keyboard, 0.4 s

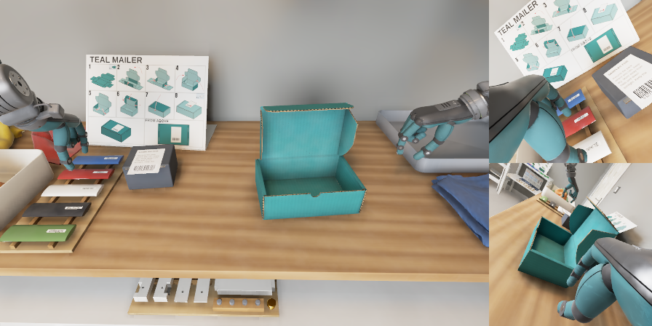R 384 345 556, -25 97 4, -95 -26 18, 14, tips 15 27 124, 15 67 125, 7 43 74, -10 40 66. L -397 342 551, 0 100 2, 3 2 -100, 36, tips 14 -12 124, 15 -82 125, 6 -43 74, -10 -40 66. Base. Camera 471, -1 55 83, 100 1 0

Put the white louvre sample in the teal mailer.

L> a42 f57 w5 k1 e2 thumb 1 1 0
